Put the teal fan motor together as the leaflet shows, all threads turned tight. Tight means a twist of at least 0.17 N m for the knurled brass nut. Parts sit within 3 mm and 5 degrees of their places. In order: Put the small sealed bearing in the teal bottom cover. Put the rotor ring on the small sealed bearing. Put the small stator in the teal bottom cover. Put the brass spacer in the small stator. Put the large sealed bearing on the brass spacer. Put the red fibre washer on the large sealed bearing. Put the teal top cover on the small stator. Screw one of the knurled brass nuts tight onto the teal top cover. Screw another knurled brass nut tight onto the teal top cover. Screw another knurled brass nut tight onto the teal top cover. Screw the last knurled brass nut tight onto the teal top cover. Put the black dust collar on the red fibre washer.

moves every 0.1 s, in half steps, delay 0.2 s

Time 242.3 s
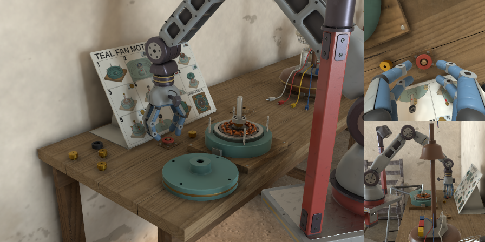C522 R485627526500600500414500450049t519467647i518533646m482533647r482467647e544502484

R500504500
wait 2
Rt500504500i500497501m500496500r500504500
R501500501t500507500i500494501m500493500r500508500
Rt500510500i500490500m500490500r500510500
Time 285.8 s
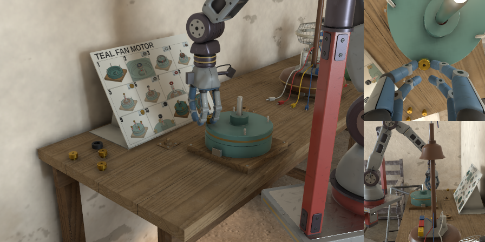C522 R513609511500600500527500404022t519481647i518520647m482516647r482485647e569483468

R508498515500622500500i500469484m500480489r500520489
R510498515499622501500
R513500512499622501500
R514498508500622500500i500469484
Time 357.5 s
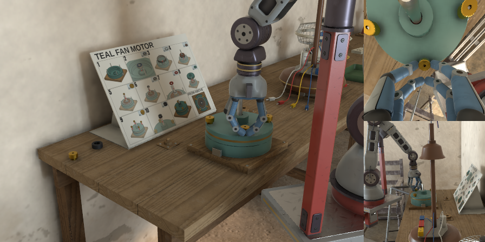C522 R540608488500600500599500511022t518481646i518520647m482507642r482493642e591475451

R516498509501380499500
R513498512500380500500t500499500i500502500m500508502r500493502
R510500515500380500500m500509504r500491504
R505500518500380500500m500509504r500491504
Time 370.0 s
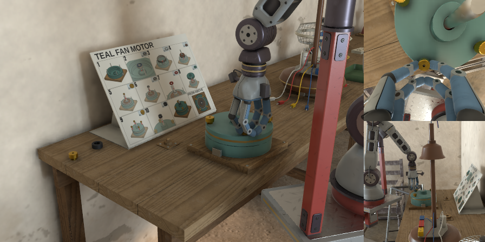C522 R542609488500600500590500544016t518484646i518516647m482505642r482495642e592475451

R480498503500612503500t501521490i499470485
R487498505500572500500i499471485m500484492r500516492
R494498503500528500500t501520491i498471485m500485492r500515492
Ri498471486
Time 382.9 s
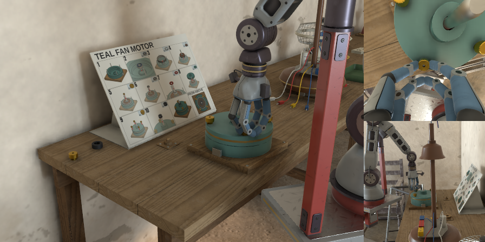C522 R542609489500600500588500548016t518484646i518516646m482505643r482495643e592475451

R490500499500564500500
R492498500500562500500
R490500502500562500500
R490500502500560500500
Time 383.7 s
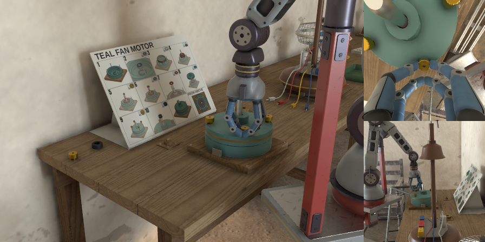C522 R538609489500600500593500464016t518484646i518516646m482505643r482495643e589476452

hold
R503498500500492500500t500517493i500475489m500482490r500518490
R503498500500484500500t500499500i500499500m500499500r500501500
R504500498500474500500i500501500m500501500r500499500
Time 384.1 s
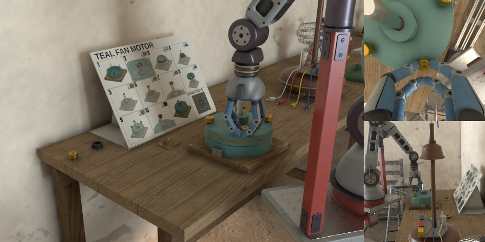C522 R538609489500600500591500459016t518484646i518516646m482505643r482495643e589476452

R507500498500462500500
R510498498500432500500t500500499m500500499r500500499
R514498500500400500500i500500499
R517496502500384500500t500496499i500503499m500504500r500496500
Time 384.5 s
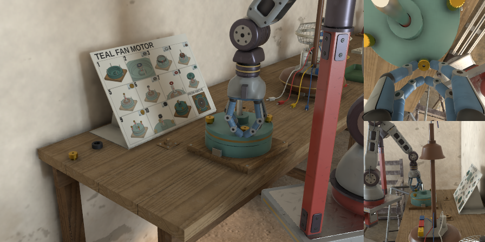C522 R539609488500600500598500482021t518481646i518519647m482507643r482493643e590476452

R519496507500380500500t500495500i500504500m500511502r500489502
R517498511501380499500t500496501m500512503r500488503
R512500514501380499500t500499501i500501501m500510503r500490503
R508500515500380500500t500502501
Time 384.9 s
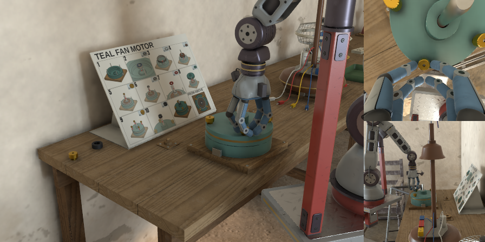C522 R542608489500600500585500552027t518477646i518521646m482511644r482489644e592475451

R506500517500380500500t500502500m500503501r500497501
R502500518500380500500m500502500r500498500
R498500520501380499500
R493500519501380499500
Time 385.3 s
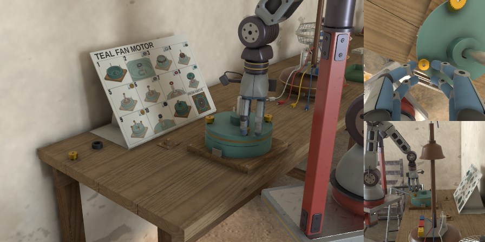C522 R544608492500600500515500599028t518478647i518522647m482520646r482480647e592475451

R489500514500380500500
R486500512500380500500
R485500510500380500500
R483500506500380500500
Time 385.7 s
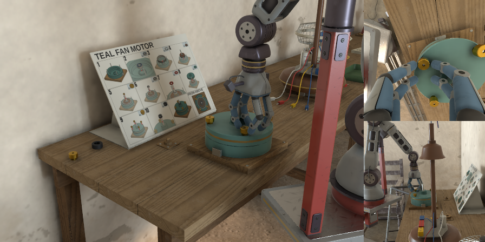C522 R543608496500600500433500574027t518478646i518522647m482522646r482478646e590476454

R482502502500380500500
R481500496503380500500
R483500495503380500500
R484498491500380500500
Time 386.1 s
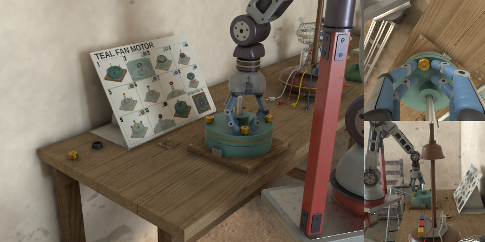C522 R539608497500600500401500485027t518478646i518522647m482522646r482478646e587476456

R487500488499380499500
R490500485500380500500
R494500483500380500500
R498500482500380500500
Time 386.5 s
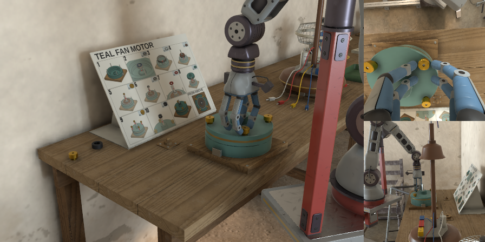C522 R536608495500600500448500414027t518478646i518522647m482522646r482478646e587476455

R501500482501382499500
R505500483501382501500
R508500486500388500500
R505500491500428500500
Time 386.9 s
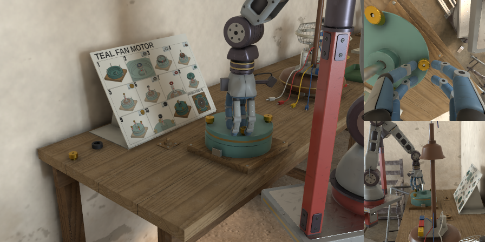C522 R536608492500600500522500402027t518478646i518522647m482522646r482478646e587476454

hold
R500500500500496500500
hold
Rt500501500i500498500m500499500r500501500
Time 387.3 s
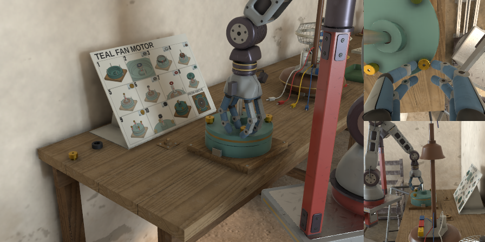C522 R537608490500600500569500428027t518478646i518522647m482522646r482478646e589476453

R500502500500506500500t500505500i500494500m500495500r500505500
R499506501500512500500t500508500i500491500m500492500r500508500
R499506501500516500500t500510500i500495500m500490500r500510500
R497502503500522500500t500506497i500490496m500493497r500507497
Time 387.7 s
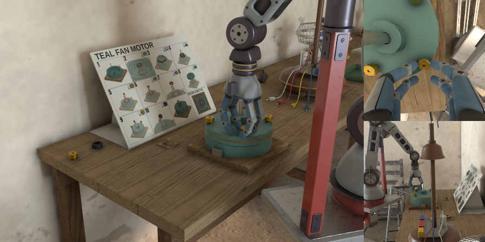C522 R536608490500600500567500426022t518480647i518519647m482519646r482481646e588476453

R496502507500558500500t500517491i500472486m500478488r500522488
R493502513500598500500t500528483i500458473m500467477r500533477
R495500517499618501500t500530482i500457471m500469478r500531478
R499500518499622501500t501532482i500456471m500470480r500530480
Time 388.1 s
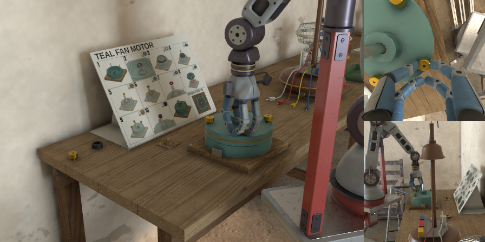C522 R536609491500600500540500408017t518483646i518517646m482506642r482494642e587476454

R502498518500622500500
R506498517500622500500
R512498514500622500500t500531483
R514498511499622501500
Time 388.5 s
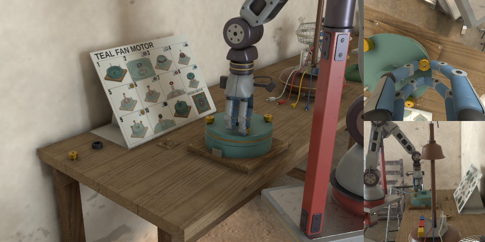C522 R536609495500600500445500417016t519484645i518516646m482505641r482495641e586477456

R517500508499622501500
R517498505500622500500
R517498500500622500500
R517500497499622501500
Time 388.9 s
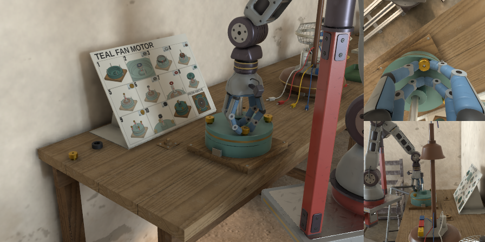C522 R539609497500600500402500479016t518484645i518516646m482505641r482495641e587476456

R517498494499624501500
R514498491500618500500
R500500500500494500500
hold
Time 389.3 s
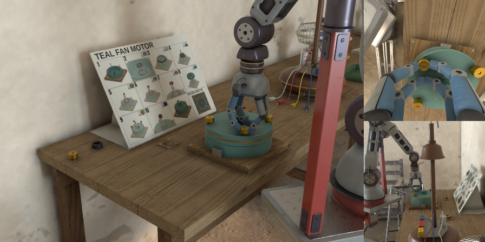C522 R543609496500600500428500570016t516483646i518516646m482505641r482495641e590476454

hold
hold
hold
R500500497500516500500
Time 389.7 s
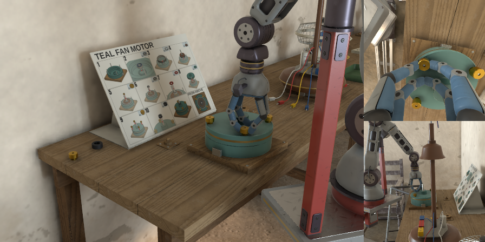C522 R542609497500600500414500551016t518484646i518516646m482505641r482495641e589476455

R501500496500528500500
R501500496500532500500
R501500496500532500500
R500500497500522500500
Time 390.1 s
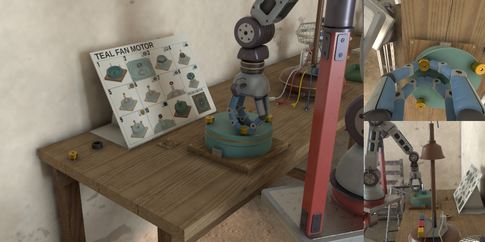C522 R543609496500600500421500561016t517484646i518516646m482505641r482495641e589476455

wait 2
Rt502525488i499465481m500477486r500523486
R500498500t501509497i500487495m500491496r500509496
Rt500499500i500500501m500499500r500501500
R500496500i500501500m500500499r500500499
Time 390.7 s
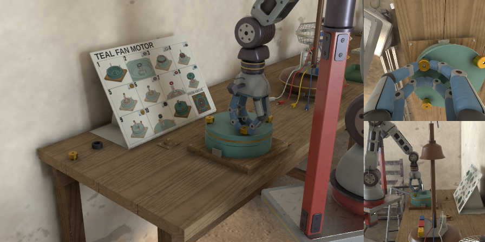C522 R543609496500600500428500569016t516484646i518516646m482505641r482495641e590476454

R499482499t500500499m500500499r500500499
R494466500t500500499i500500499m500500499r500500499
R475458504500498500500t500498499i500501499m500502500r500498500
R449460504500492500500t501493500i500506500m500511502r500489502
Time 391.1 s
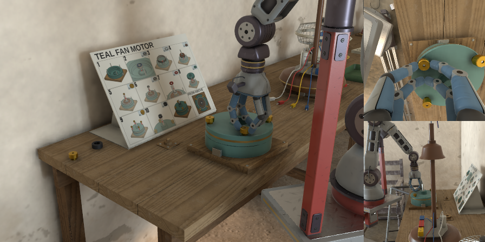C522 R543607496500600500429500570021t516481646i518519647m482507642r482493642e592475452

R413474508500486500500t502494501m500514503r500486503
R384490509500480500500t502497501m500513503r500487503
R372506511500476500500i500502500m500509503r500491503
R369510511499472501500t501500500
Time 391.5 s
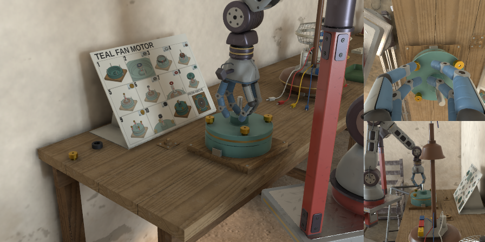C522 R532600497500600500425500566030t517476646i518522646m482515644r482485644e589476453

R367518512499470501500i500501500m500503501r500497501
R369520511500468500500
R370524509501466501500
R369526511500464503500
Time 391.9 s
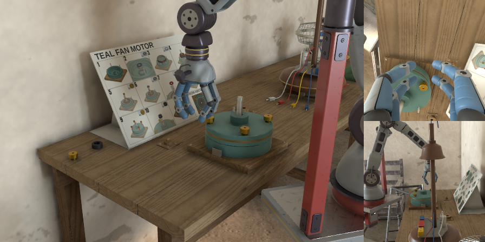C522 R504601499501600500414501550033t518475646i518524646m482524646r482476646e569482462

R370526512500464503500
R370526512500466503500
R372526511501468501500
R372530511500468500500
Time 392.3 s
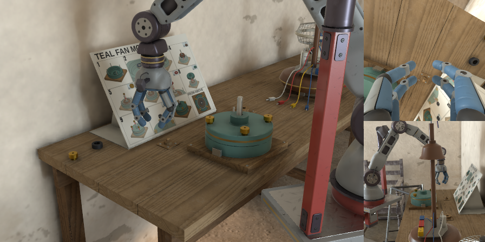C522 R477607501501600500404501527033t518475646i518525646m482525646r482475646e548493468

R372530511500470500500
R370530512500472503500
R374530511500476503500
R386532510500482503500
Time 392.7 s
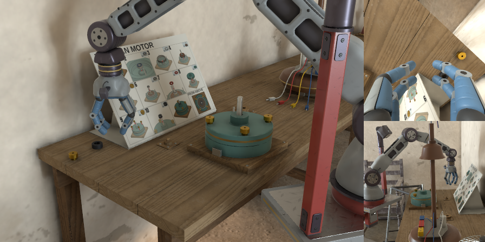C522 R449613502501600500400501503033t518475646i518525646m482525646r482475646e528511472

R414528507501488501500
R446520504
R475510504500498503500
hold
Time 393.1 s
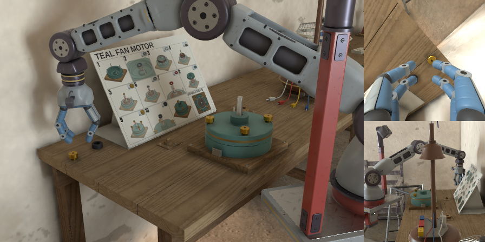C522 R425620504501600500401501489033t518475646i518525646m482525646r482475646e511538474

hold
hold
R499508501
R497518503
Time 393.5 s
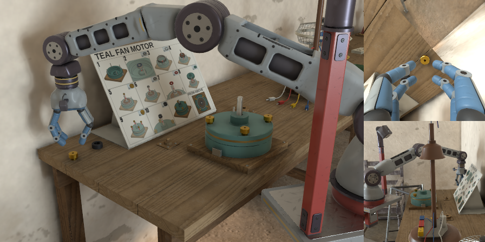C522 R423621504500600500401500488033t518475646i518525646m482525646r482475646e510539474

R497534503
R496542502
R496540502
R499526501
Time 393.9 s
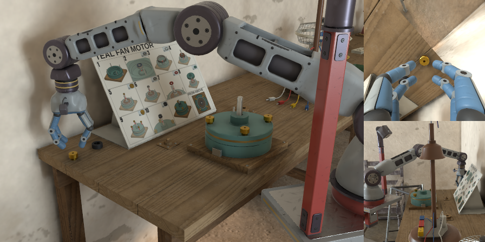C522 R422624504500600500401500488033t518475646i518525646m482525646r482475646e510541475

R500514500
hold
hold
hold
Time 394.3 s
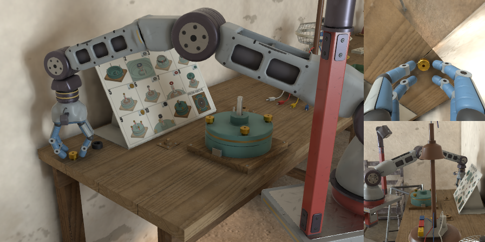C522 R422631505500600500401500488033t518475646i518525646m482525646r482475646e508545475

R501498501t500503500i500497500m500497500r500503500
R503498500t500506500i500493500m500493500r500507500
Rt500509500i500490500m500490500r500510500
R500500500t500510500i500489500m500489500r500511500
Rt500501499i500498499m500498499r500502499
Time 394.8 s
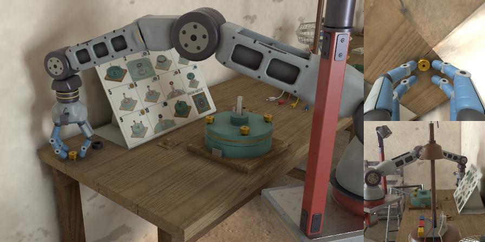C522 R422630505500600500401500488028t518478646i518522646m482522646r482478646e509544475

Rt500504498i500491496m500494497r500506497
Rt500510495i500484492m500489494r500511494
Rt500513495i500482492m500486493r500514493
Rt500515495i500481493m500488495r500512495
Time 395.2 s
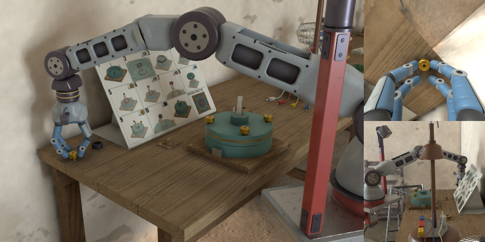C522 R422630505500600500401500488019t518482646i518517646m482512645r482488645e509544475

hold
R500496500
R501480501500498500500t500513495i500480492
R504458501500494500500
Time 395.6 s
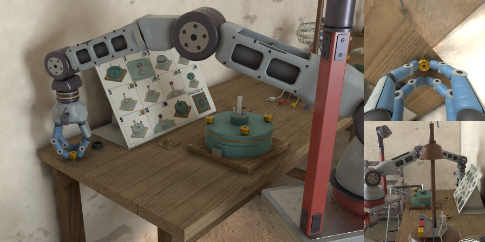C522 R422630505500600500401500488017t518483646i518517646m482506642r482494642e509544475

R514424502500482500500
R530398506500470500500
R554388513500460500500
R578400519501452499500
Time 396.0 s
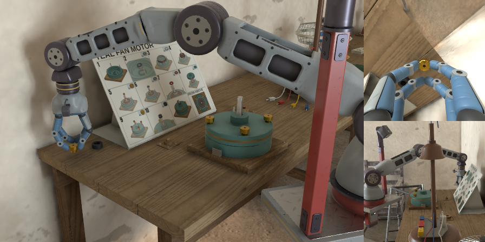C522 R423622505500600500402500482017t518483646i518517646m482506642r482494642e511539475

R600420523501446499500
R614440525501442499500
R622458528499438499500
R627470529500434497500
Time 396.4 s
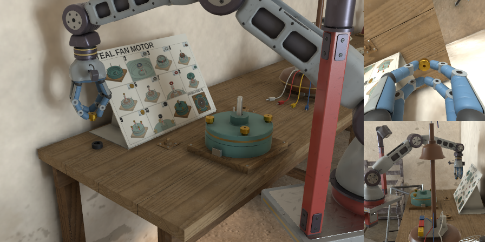C522 R439601509499600500413500450017t518483646i518517646m482506642r482494642e524517474

R630484529500432497500
R630492529501432499500
R631500530501432499500
R631502530501434499500
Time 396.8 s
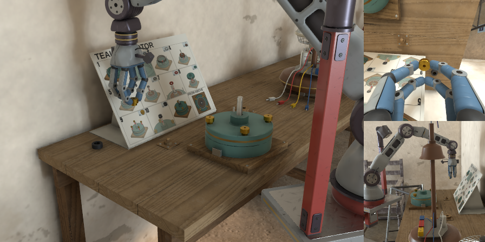C522 R465594515500600500445500416017t519483646i518517646m482506642r482494642e544498474

R631504530500436497500
R630506529500438497500
R630508529500442497500
R630508529501448499500
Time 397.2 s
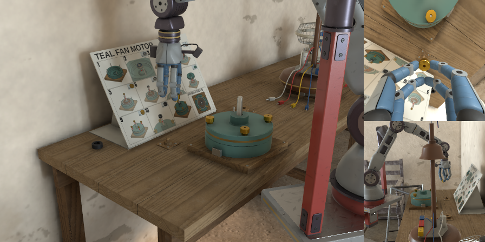C522 R497595523499600500496500400017t519483646i518517646m482506642r482494642e565486473

R627510529501454499500
R615512526501462499500
R587514519500476497500
R554512513500488497500
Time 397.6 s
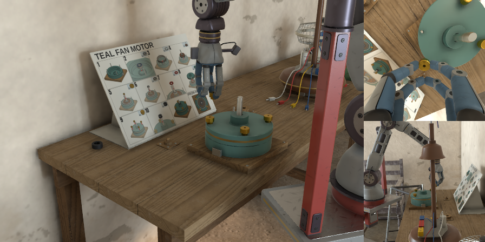C522 R520596529499600500529500404017t519483646i518517646m482506642r482494642e575482471

R524510506
R509504503
hold
hold
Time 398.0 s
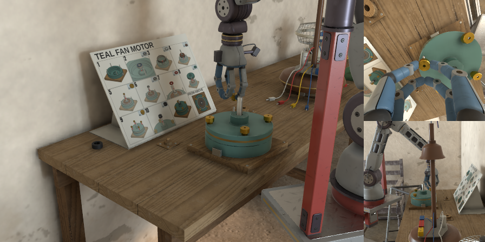C522 R534599532500600500540500408017t519483646i518517646m482506642r482494642e580481472

R497510500
R499522501
R499530501
R500530500
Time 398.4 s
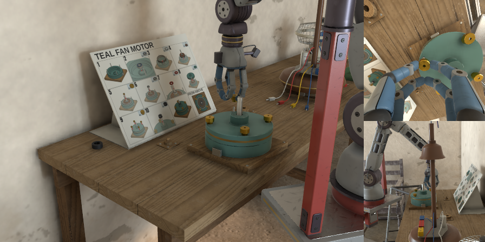C522 R534602532500600500540500408017t519483646i518517646m482506642r482494642e579482473

R499528501
R500524500
R500516500
hold
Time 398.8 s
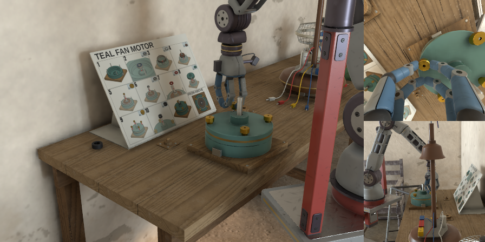C522 R533607532500600500540500408017t519483646i518517646m482506642r482494642e578483475

Rt500514494i500482493
hold
R501500499500502500500
R499500501500522500500
R497500506500546500500
R499500510499578501500
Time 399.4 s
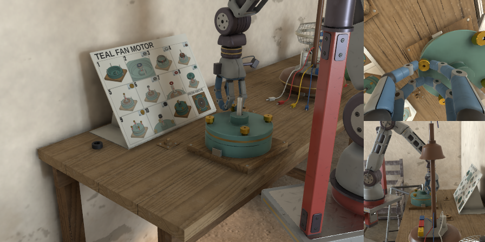C522 R533608532500600500538500407017t519483646i518517646m482506642r482494642e577483476

R500500514499604501500
R503500517500618500500
R508502515500620500500
R510502512499620501500
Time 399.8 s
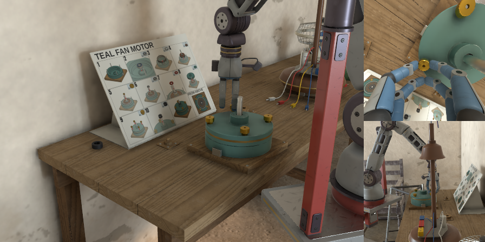C522 R533608535500600500467500405017t518483646i518516646m482506642r482494642e576484478

R514500511499620501500
R516500507500620500500
R517500502500620500500
R517502500499620501500
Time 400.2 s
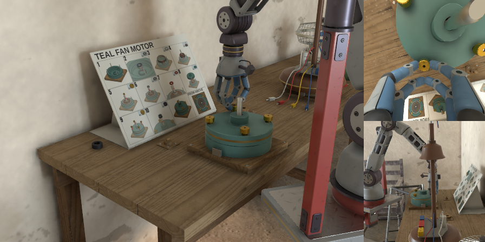C522 R535608538500600500411500454017t518483646i518517646m482506642r482494642e577484479

R517502497499620501500
R517500491500620500500
R515500490500620500500
R512500487500620500500
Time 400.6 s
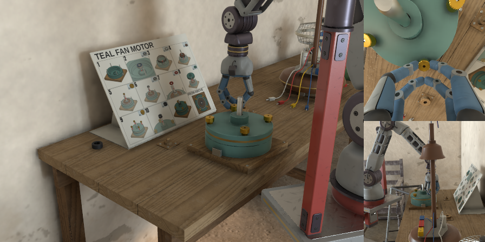C522 R539608538500600500407500538017t518483646i518517646m482506642r482494642e579484479

R509500484499620501500
R507500481500620503500
R501500482500620500500
R497500480500620500500
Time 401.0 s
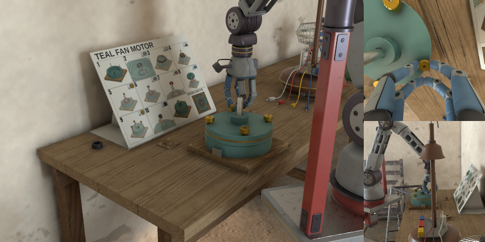C522 R542608535500600500469500595017t518484646i518517646m482506642r482494642e580483477

R494500483499618501500
R490500485499618501500
R488500486500618500500
R486500489500620500500
